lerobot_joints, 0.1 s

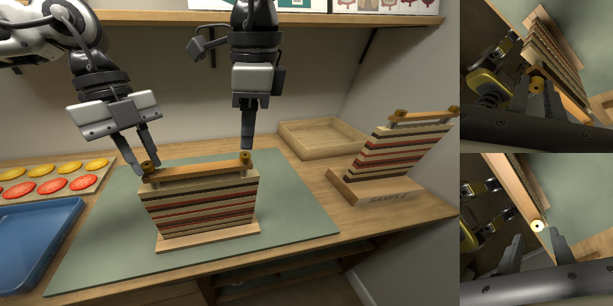R joints 139 17 -112 96 -44 83 163, 373 -31 353, 0 0 -100, 99 -11 0, 40. L joints 123 51 -102 112 -50 90 108, 341 157 309, -20 -21 -95, 73 -68 0, 22. Torso joints 465. Base. Head 0 38. Camera 127 0 501, 79 0 -61, 0 -100 0
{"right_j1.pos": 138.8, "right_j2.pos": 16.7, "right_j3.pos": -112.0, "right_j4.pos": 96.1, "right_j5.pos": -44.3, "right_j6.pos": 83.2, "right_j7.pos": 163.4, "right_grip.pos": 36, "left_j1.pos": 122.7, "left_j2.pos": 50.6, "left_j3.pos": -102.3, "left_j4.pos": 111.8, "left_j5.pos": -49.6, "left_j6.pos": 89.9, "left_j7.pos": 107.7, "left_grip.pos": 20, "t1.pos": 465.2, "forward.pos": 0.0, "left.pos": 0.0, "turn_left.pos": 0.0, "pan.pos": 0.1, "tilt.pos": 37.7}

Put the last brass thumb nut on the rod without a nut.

{"right_j1.pos": 138.7, "right_j2.pos": 16.7, "right_j3.pos": -112.1, "right_j4.pos": 96.2, "right_j5.pos": -44.4, "right_j6.pos": 83.0, "right_j7.pos": 163.4, "right_grip.pos": 36, "left_j1.pos": 123.0, "left_j2.pos": 50.5, "left_j3.pos": -103.5, "left_j4.pos": 112.1, "left_j5.pos": -49.8, "left_j6.pos": 89.0, "left_j7.pos": 107.2, "left_grip.pos": 0, "t1.pos": 466.3, "forward.pos": 0.0, "left.pos": 0.0, "turn_left.pos": 0.0, "pan.pos": 0.1, "tilt.pos": 37.7}
